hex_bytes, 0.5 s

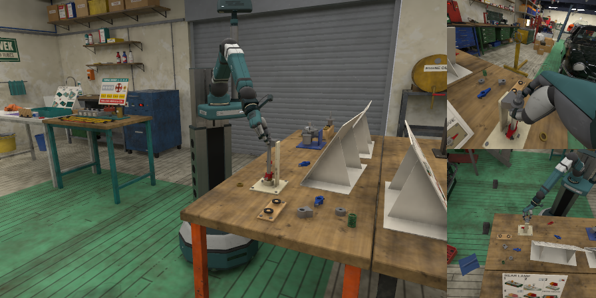R 172 276 1141, 49 85 -19, -37 0 -93, 13, tips 16 27 124, 16 65 125, 6 45 63. Base. Camera 471, -1 26 97, 100 2 0

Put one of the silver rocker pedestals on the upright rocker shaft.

5F8803B49800800800FFF800800800800800800800800800800800800
